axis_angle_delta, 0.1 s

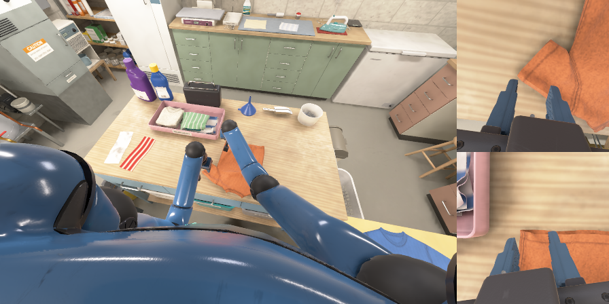R 645 127 67, 42 8 -90, 20 -98 0, 40. L 415 213 68, 12 0 -99, -1 -100 -1, 39. Base. Camera 98 15 803, 52 11 -85, 21 -98 0

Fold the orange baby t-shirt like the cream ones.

right position: 0.0 0.4 -0.8; gripper: 3.7
left position: 0.4 0.2 -0.9; rotation: -0.03 0.14 -0.99 3.7
base: 0.0 0.0 0.0
